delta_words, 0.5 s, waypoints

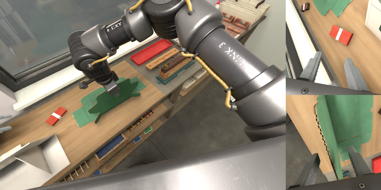R -141 507 373, 5 97 26, -60 -18 78, 56. L -589 544 223, 35 71 62, -19 69 -69, 46. Base. Head -11 56. Camera 736, 0 83 56, 100 0 0

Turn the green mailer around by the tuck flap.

R up 1 near 3 tipleft 1 L near 1 tipleft 1 B500500499
